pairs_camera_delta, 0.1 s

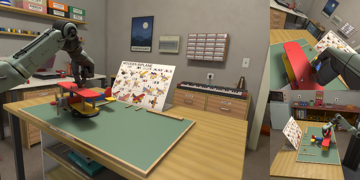R -259 -32 822, -6 97 23, 32 -20 93, 9, tips 14 37 148, 25 76 150, 8 54 85, -14 50 75. Base. Camera 332, 5 -97 -22

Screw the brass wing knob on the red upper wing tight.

position x=+0 y=+0 z=+0 grip=+5 thumb thumb_x=+0 thumb_y=-3 thumb_z=+0 index index_x=+1 index_y=+3 index_z=+0 middle middle_x=+0 middle_y=+0 middle_z=+0 ring ring_x=+0 ring_y=+0 ring_z=-1 | base forward=+0 left=+0 turn_left=+0.0
